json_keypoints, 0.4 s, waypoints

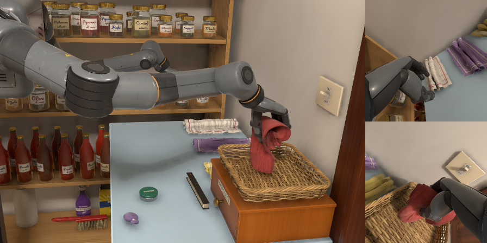R 744 -227 223, 14 4 -99, 95 27 14, 22, tips 17 28 124, 25 66 125, 6 66 125, -14 61 121. L 596 354 151, 8 0 -100, -99 -13 -8, 42, tips 16 -17 123, 26 -75 125, 6 -76 125, -15 -76 121. Base. Camera 342 -1144 630, 17 92 -36, 99 -16 4
{"right": {"points": [727.4, -231.5, 341.4, 723.8, -232.6, 219.7, 763.7, -221.4, 225.6], "thumb": [16.6, 28.0, 123.7], "index": [25.3, 66.4, 124.8], "middle": [5.6, 66.4, 124.6], "ring": [-13.8, 60.9, 121.4]}, "left": {"points": [586.3, 354.1, 270.6, 565.7, 349.8, 148.5, 626.8, 357.9, 153.5], "thumb": [16.4, -17.3, 123.4], "index": [26.1, -75.2, 125.1], "middle": [5.6, -76.0, 124.7], "ring": [-15.2, -75.9, 120.8]}, "base": [0.0, 0.0, 0.000]}

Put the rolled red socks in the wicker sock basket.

{"right": {"points": [742.9, -245.7, 333.6, 742.3, -246.7, 212.1, 780.1, -238.8, 218.1], "thumb": [16.9, 29.5, 123.4], "index": [25.3, 65.0, 124.3], "middle": [5.6, 65.6, 124.0], "ring": [-14.0, 61.1, 121.3]}, "left": {"points": [586.2, 354.4, 270.5, 565.8, 350.1, 148.4, 626.4, 358.1, 153.4], "thumb": [16.6, -17.5, 124.2], "index": [25.8, -75.3, 125.0], "middle": [5.6, -75.5, 124.7], "ring": [-14.9, -75.5, 120.7]}, "base": [0.0, 0.0, -0.001]}
